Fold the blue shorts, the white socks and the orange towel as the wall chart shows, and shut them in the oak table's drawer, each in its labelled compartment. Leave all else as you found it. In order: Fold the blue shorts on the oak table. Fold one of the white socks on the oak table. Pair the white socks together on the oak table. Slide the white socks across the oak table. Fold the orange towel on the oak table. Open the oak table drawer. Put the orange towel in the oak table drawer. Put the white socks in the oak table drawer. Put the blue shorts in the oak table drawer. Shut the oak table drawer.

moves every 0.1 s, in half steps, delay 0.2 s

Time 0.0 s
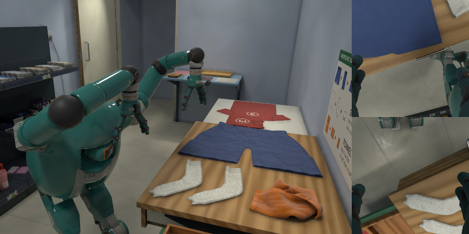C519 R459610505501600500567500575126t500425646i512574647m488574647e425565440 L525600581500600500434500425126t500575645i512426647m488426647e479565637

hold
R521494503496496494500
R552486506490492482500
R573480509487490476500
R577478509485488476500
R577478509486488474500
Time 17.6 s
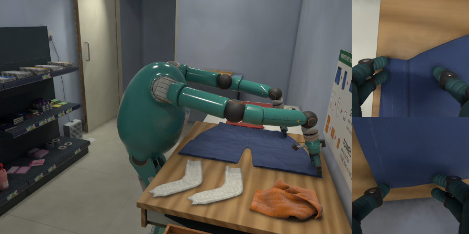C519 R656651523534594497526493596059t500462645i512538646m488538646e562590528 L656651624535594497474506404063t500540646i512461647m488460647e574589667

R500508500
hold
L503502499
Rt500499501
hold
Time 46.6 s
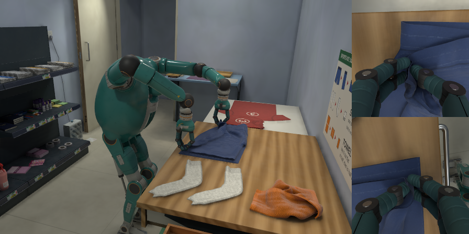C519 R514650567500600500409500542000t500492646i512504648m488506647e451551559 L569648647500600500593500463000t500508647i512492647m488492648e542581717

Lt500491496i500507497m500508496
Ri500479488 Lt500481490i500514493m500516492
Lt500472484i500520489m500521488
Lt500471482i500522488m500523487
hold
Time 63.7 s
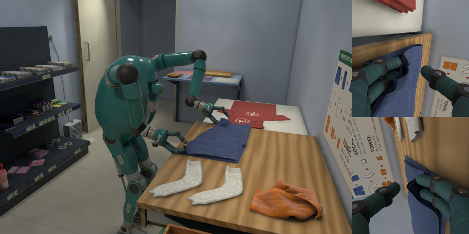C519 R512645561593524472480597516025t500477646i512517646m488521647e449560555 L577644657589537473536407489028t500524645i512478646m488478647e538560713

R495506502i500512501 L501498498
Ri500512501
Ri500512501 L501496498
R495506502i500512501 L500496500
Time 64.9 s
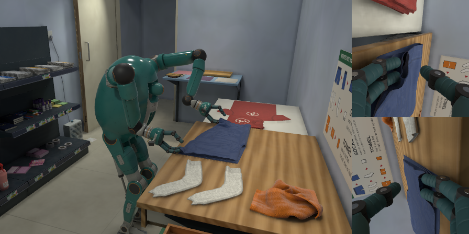C519 R507644562593524472480596517028t500478645i512524647m488522646e445560554 L572643658589537473536407489027t500523645i512479646m488479647e538558712

R469504506i500505501e496504498 L475498511e498496495
R477494498501500503500i500503501e481488498 L478494510501500503500e496486498
R486484496502500510500i500495499e445472495 L484486510503500508500
R492480499505500513500i500493499e438462496 L490480513505500513500
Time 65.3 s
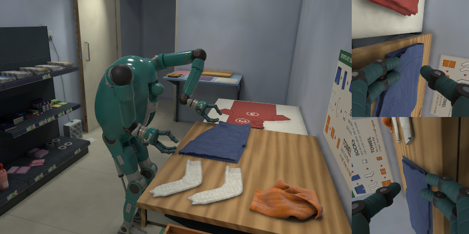C519 R500645563593525472479596517030t500478645i512529648m488522646e443560553 L566643661589538473536407489027t500523645i512479646m488479647e538558712

R493480501505498513500e462454507 L490482513504500515500e503470537
R493476501507498519500e509428528 L489478515504500520500e507474552
R491466496509500524500i500498500e566392567 L486470522506500525500e503460565
R491462491506502520500e576398578 L487470518506500520500e496458553
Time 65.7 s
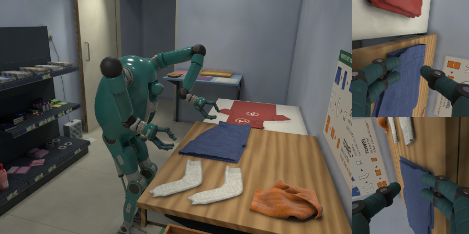C519 R498641562590534474470593520027t500478646i512523647m488522646e433553553 L563639664585547475545412487027t500523645i512478646m488479647e537552717

R493478490e543448546 L491486509504500511500
Re510488511
L499502497
R500500500
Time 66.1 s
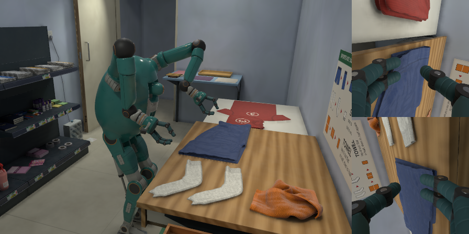C519 R496635561585545475460589523027t500478646i512521647m488522646e444535565 L561634667579557476555418484027t500523645i512478646m488479647e537545726

hold
hold
hold
R500502500
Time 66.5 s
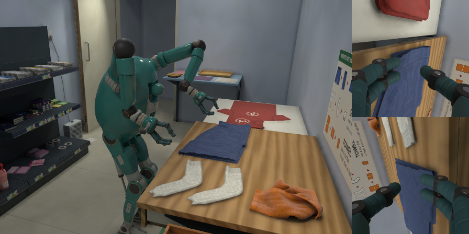C519 R496635561586545475460589523027t500478646i512521647m488522646e444535565 L561634667579557477555418484027t500523645i512478646m488479647e537545726

L500502500
hold
hold
hold
Le508512512
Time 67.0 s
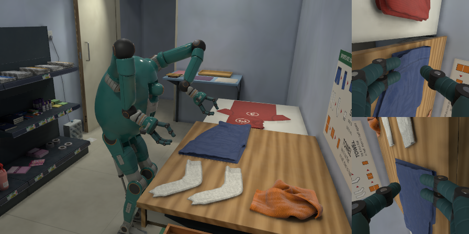C519 R496635561586545475460589523027t500478646i512521647m488522646e444535565 L561634667579557477555418484027t500523645i512478646m488479647e537545726

Le520536533
Le526554545
Le526562549
Le521566545
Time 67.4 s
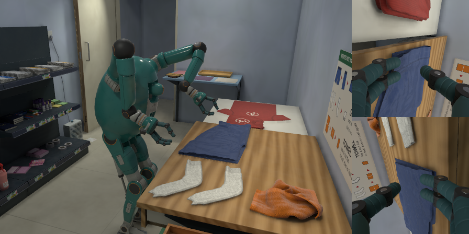C519 R496635561586545475460589523027t500478646i512521647m488522646e444535565 L561634667579557477555418483027t500523645i512478646m488479647e539549729

Le518568543
Le513570539
L500502500e510570535
Le508572532
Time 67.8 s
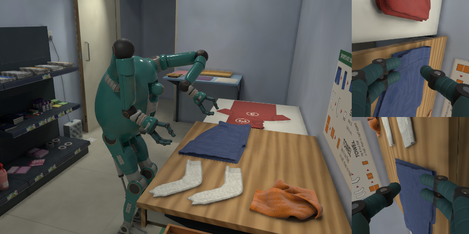C519 R496635561586545475460589523027t500478646i512521647m488522646e444535565 L561634667579557477555418484027t500523645i512478646m488479647e543562739

L500502500500502500500e504572530
R504498500502502501500t500494500i500506500m500506500 L503500499502504501500t500507500i500494500m500493500e499560530
R521486498509506504500t500486500i500514500m500514500e493474516 L512498499504514502500t500510500i500490500m500490500e496522533
R535476496517508506500t500485500i500515500m500515500e481458527 L520496496507524503500m500491500e494488541
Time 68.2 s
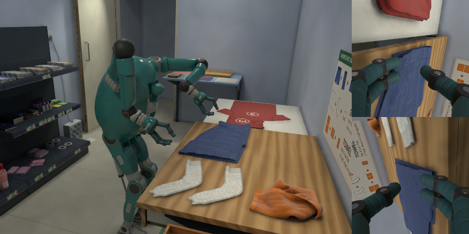C519 R496636561585545474460589523027t500477646i512521647m488522646e444535565 L561635667578558476555418483027t500523645i512478646m488479647e545578746

R539472496522510505500e474458528 L521498496509530504500e494474541
R541472497524512506500e469464525 L520498496510530507500
R539472496523512508500e467472520 L520498496510530507500
R536472499521514507500e470476517 L522496495510530507500
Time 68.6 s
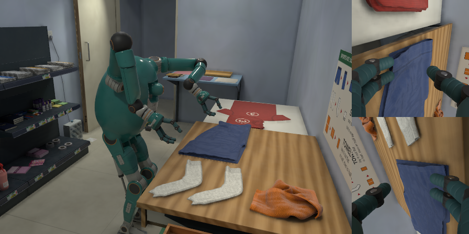C519 R503631560582552475459583537057t500463646i512536647m488536647e441528570 L565634666572561467553421469046t500532645i512469646m488469647e544578754

R523478502521518507500i500501500e481480518 L521496496508530506500
R510490502522522510500e490484517 L520500496508530506500
R507488503519526511500e487486514 L520494494509530504500
R507490503519526511500e485490509 L522496495511528505500
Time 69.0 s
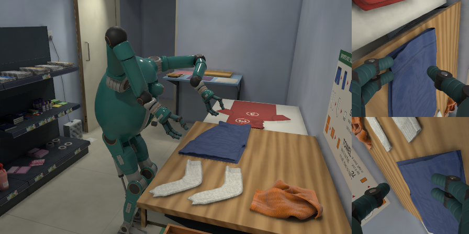C519 R509626560577559475459575552058t500462646i512537647m488537646e435523574 L568634665562566458549426454047t500532645i512469646m488469647e542572761

R507490503521526512500e487492509 L522496495510528507500
R505490502521526512500e490492508 L522498495510530507500
R507488503521526512500e492492507 L522496495508530506500
R507488503521526512500e496494505 L522496495509530504500
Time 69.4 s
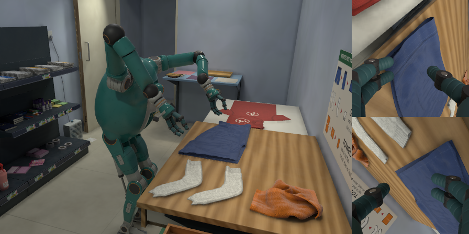C519 R511624561565571471466561572059t500462646i512537647m488538646e432521576 L573633663547573450539432438047t500532645i512469646m488469647e541566764

R507490503521526512500e501496503 L520498494511530505500
R505490502522526510500e501498503 L520494494511530505500
R505492502521526512500e504500502 L520496494510530507500
R508490501521526512500e507502499 L520498494510530507500
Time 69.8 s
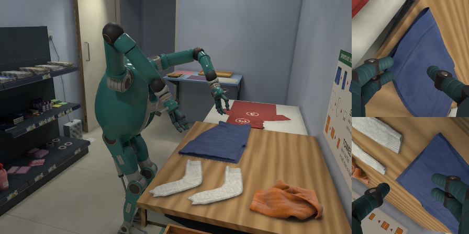C519 R512622561553580471477546585059t500462646i512537647m488538646e431519577 L578632662533578447526438426047t500532645i512469646m488469647e540561762

R508488501521526512500e503508488 L523496493509530504500
R507490503521526512500e495522472 L520496494509530504500
R505494504521526512500e495532463 L519500493510530507500
R505492502521526512500e497534463 L521498492511530505500
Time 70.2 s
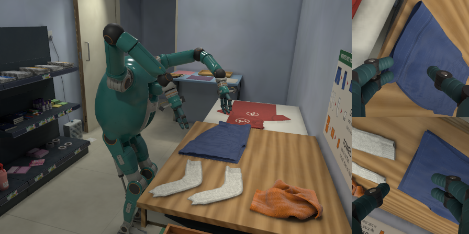C519 R513619562541588475491531595059t500462646i512537647m488538646e432520576 L582632661519583447511445417047t500532645i512469646m488469647e541561759

R506490501522526510500e501532470 L523494493509530504500
R505492502521526512500e506530472 L520498494509530504500
R505490502521526512500e511526476 L521496492509530504500
R508488501519526511500e513522482 L524492491509530504500
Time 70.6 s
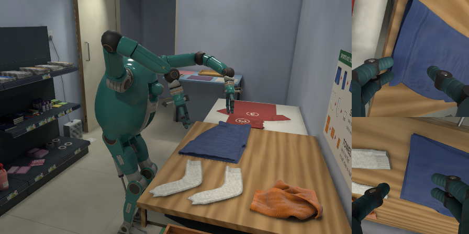C519 R514618562530593482505518598059t500462646i512537647m488538646e431527569 L586631660506587450497451413047t500532645i512469646m488469647e543567752

R507492499519524511500e518518489 L523500493511530505500
R506492501518522508500 L519500493509526504500
R504492502511512505500 L511496496504516502500
R500498500504504502500
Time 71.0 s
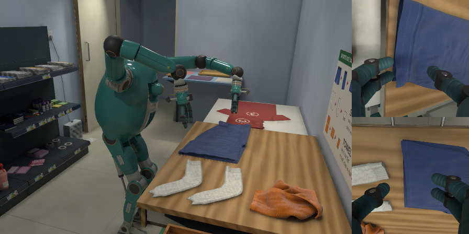C519 R515616563518598492525503597059t500462646i512537647m488538646e434532565 L591631658490590458477457413047t500532645i512469646m488469647e545571739

L501500503
hold
hold
hold
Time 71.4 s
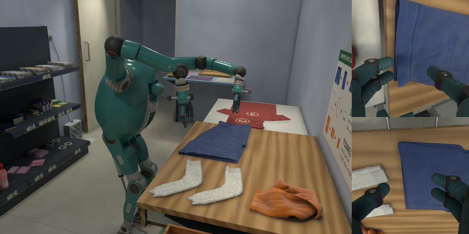C519 R516615563517598495529500596059t500462646i512537647m488538646e435532565 L591630658488590459474457413047t500532645i512469646m488469647e545572735

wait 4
L501500503 B501499500
L500500504 B501498500
L499500506 B502497499
L499500508 B502497499
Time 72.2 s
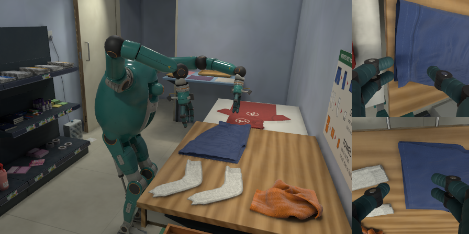C519 R516615563517598495529500596059t500462646i512537647m488538646e435532565 L592630658488591459474458413047t500532645i512469646m488469647e545572735

L498500510 B502497499
L498500510500498500500 B502497499
R500500500 L499500513 B502496499
L498500514 B503495498
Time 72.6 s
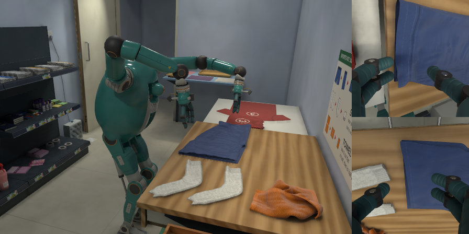C519 R516615561517598495529500596059t500462646i512537647m488538646e435532563 L591630658488591459474458413047t500532645i512469646m488469647e545571735

L497500516 B503494498
L497500516 B504494498
L498500519 B504493498
L497500521 B504493498
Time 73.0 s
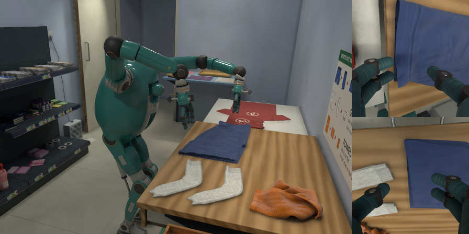C519 R516615558517598495530500596059t500462646i512537647m488538646e435532561 L591630658488591459474458413047t500532645i512469646m488469647e546571736

L496500523502498501500 B504492498
L494500524 B505492498
L496500524 B506491497
L497500527 B506491497
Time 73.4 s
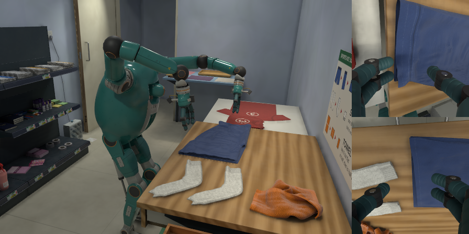C519 R516615554517598495530500595059t500462646i512537647m488538646e435532558 L591630658488591460474458413047t500532645i512469646m488469647e547570737

L497500527500498500500 B506491497
L495500531 B506490497
L497500531 B506489497
L497502531 B506489497
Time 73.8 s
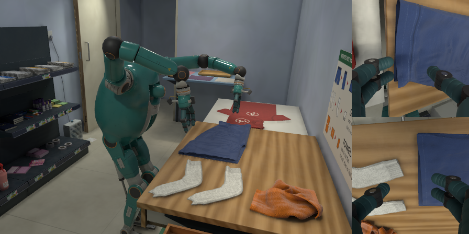C519 R516615549517598495531500595059t500462646i512537647m488538646e436532553 L592630658488591460474458413047t500532645i512469646m488469647e548569737

L495500531499498502500 B506489497
L495500535 B507488496
L492500536 B507488496
L493502534 B507488496
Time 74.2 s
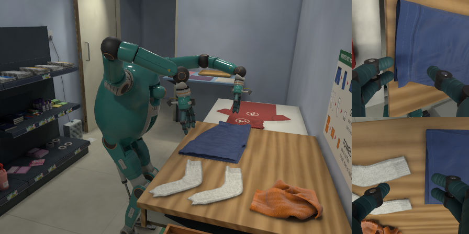C519 R516615544517598494532500595059t500462646i512537647m488538646e436532548 L592630658488591460474458413047t500532645i512469646m488469647e549569738

L494500537500498500500 B508487497
L495500540 B508487496
L495500540 B508487496
L493500539500498500500e488488532 B508487496
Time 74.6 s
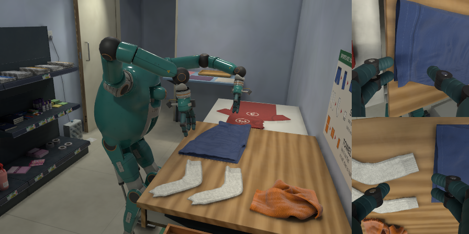C519 R516615536517598494533500594059t500462646i512537647m488538646e436532542 L592630658488590459474457413047t500532645i512469646m488469647e549568738

L493500541 B508486496
L493500541 B508485496
L493500541502498501500 B509485496
L494500541 B509485495
